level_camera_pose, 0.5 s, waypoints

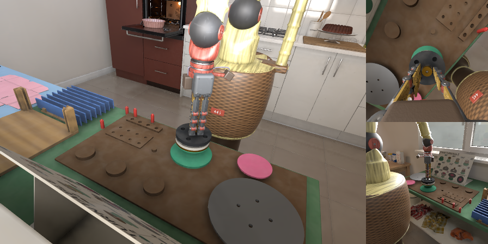R 64 356 556, 0 100 -1, -18 1 98, 36. Camera 483, 4 53 85, 100 -7 0
R516589389500600499482501598036

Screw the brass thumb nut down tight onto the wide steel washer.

R516589389500600500401500517036
